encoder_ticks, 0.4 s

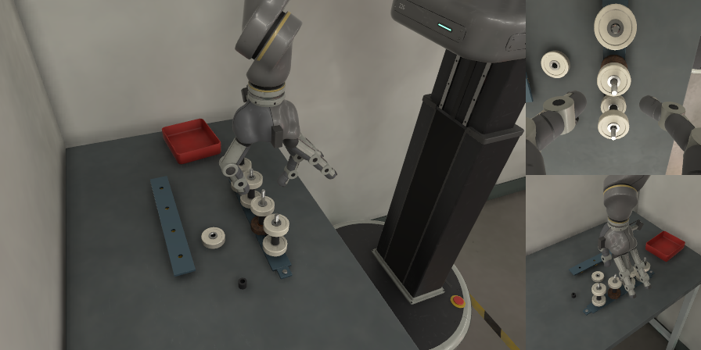R joints 18 53 35 117 -72 36 -123, 507 104 140, 0 0 -100, -100 4 0, 56, tips 0 -41 176, 30 125 157, 0 39 178, -30 125 157. Torso joints 950. Base. Camera 725 641 629, -29 -72 -63, -94 35 2
2249,2652,2448,3378,1233,2460,643,56,0,-41,176,30,125,157,0,39,178,-30,125,157,950,0,0,2048

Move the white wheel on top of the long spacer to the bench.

2216,2717,2396,3354,1165,2411,697,57,0,-41,176,30,125,157,0,39,177,-30,125,157,950,0,0,2048
